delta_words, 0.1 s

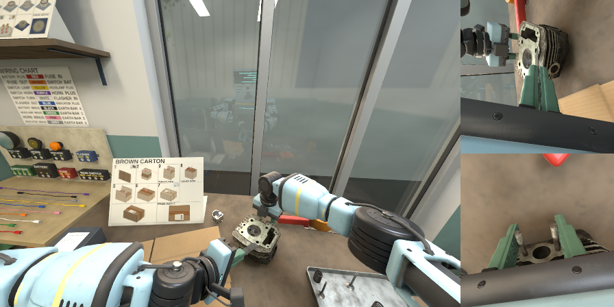R 148 530 482, -1 100 1, 76 1 -65, 47. L 25 421 278, 60 50 63, -33 87 -37, 1. Base. Head -7 23. Camera 569, 0 39 92, 100 0 0

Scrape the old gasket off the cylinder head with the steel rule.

R right 1 away 1 tipaway 0 close 10 L right 41 up 2 away 50 tipnear 2 tipleft 1 close 1 B500500500 E501500
